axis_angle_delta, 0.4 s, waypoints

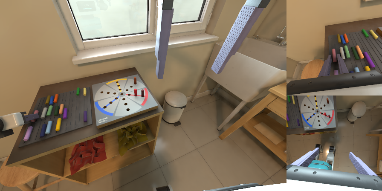R 343 -147 324, 0 0 -100, 0 -100 0, 128. L 497 463 31, 69 17 -71, 24 -97 0, 24. Base. Camera 150 -12 451, 70 -10 -71, -15 -99 0

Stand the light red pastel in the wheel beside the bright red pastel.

right position: 0.0 0.0 0.0
left position: 0.0 -0.1 0.4; rotation: -0.72 0.10 0.68 0.4; gripper: 1.0
base: 0.0 0.0 0.0
